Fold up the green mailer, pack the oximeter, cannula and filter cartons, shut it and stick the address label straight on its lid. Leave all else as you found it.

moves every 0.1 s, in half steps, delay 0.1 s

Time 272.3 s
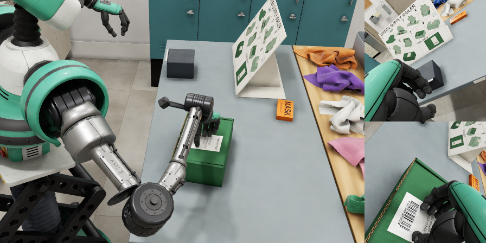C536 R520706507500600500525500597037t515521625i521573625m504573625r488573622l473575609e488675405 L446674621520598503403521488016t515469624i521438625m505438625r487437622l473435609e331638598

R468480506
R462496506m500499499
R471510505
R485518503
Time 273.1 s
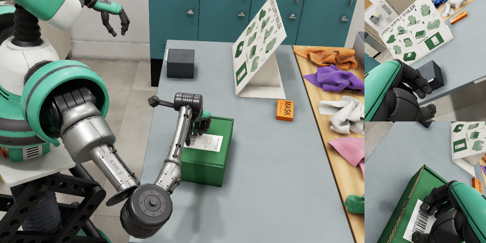C536 R513707508500600500525500597037t515521625i521572625m504573625r488573622l473575609e487675405 L446674621521598503403521488016t515469624i521438625m505438625r487437622l473435609e331638598

R500524500 L502500501
R503526500
R503526500502500501500t501501500
Rm500500501
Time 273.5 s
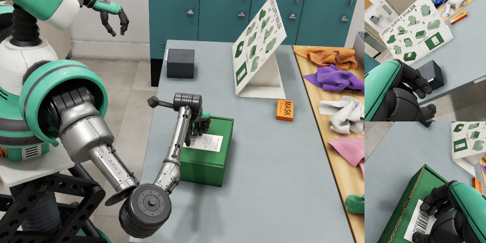C536 R513707508501600500525500597037t514520624i521572625m504572625r488573622l473575609e487675405 L445673621521598503403521488016t515469624i521438625m505438625r487437622l473435609e331638599

R501522498
R501512498i499501501
R501498498m500501501
R505482496t502502500
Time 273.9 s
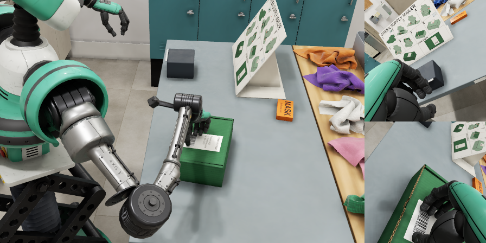C536 R513707508500600500525500597037t514521624i521572625m504572625r488573622l473575609e487675405 L445674621521598503403521487016t515469624i521438625m505438625r487437622l473435609e331638599

R510468490t501501500
R525460471t500499500e497480485
R547460445t499499500e485480473
R563458430i500499499e478490476
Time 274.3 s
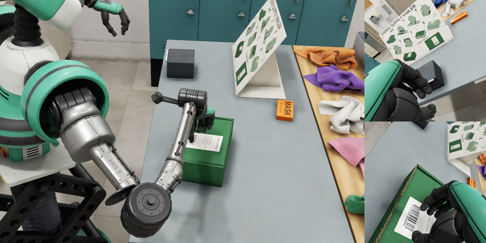C536 R517700504500600501525499597036t516521624i521573626m504573626r488573622l473575609e487672403 L446673621521598503403521488016t515469624i521438625m505438625r487437622l473435609e331638599

R568454431503500500500e482498484
R564444453507504498500e494498495
R557432485514512495500e509494504
R552416514520516493500
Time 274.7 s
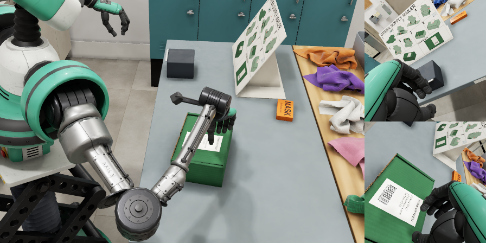C536 R531689492501600505527495596036t515521624i521572625m504573626r488573622l473575609e484671399 L446673621521598503403521488016t515469624i521438625m505438625r487437622l473435609e331638599

R547412531524518491500
R535428530520516493500
R516464515
hold
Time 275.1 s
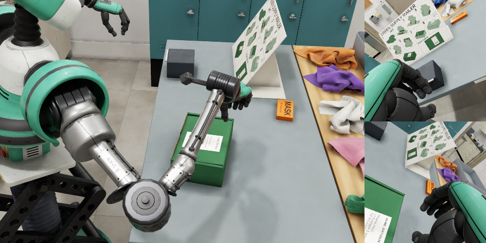C536 R539673498507598519537480591036t515521624i521572625m504573626r488573622l473575609e489667401 L446674621521598503403521487016t515469624i521438625m505438625r487437622l473435609e331638599

R500500500501500498500
hold
hold
hold
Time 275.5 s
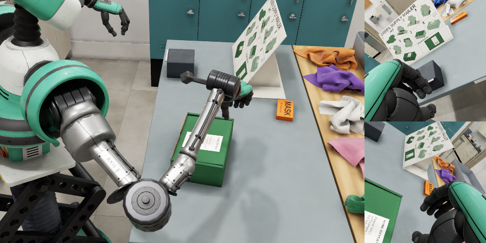C536 R540673498508598520537479590036t515521624i521572625m504573626r488573622l473575609e489667402 L446674621521598503403521488016t515469624i521438625m505438625r487437622l473435609e331638599

hold
L496500499
hold
hold
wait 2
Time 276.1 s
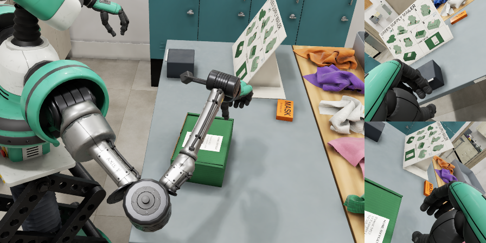C536 R540673498508598520537479590036t515521624i521572625m504573626r488573622l473575609e489667402 L445674621521598503403521487016t515469624i521438625m505438625r487437622l473435609e331638598

hold
hold
hold
hold
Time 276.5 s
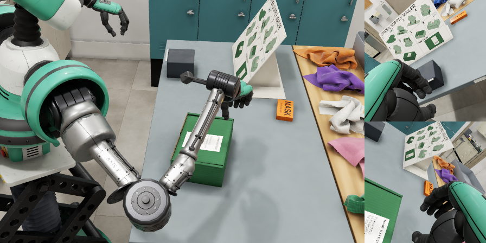C536 R540673498508598520537479590036t515521624i521572625m504573626r488573622l473575609e489667402 L445674621521598503403521487016t515469624i521438625m505438625r487437622l473435609e331638598

hold
hold
hold
hold
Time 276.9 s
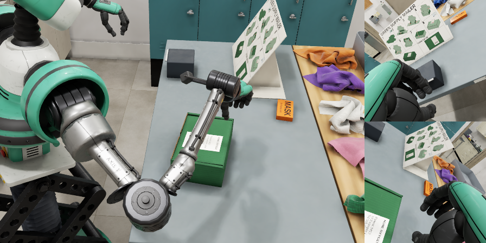C536 R540673498508598520537479590036t515521624i521572625m504573626r488573622l473575609e489667402 L445674621521598503403521487016t515469624i521438625m505438625r487437622l473435609e331638598

done
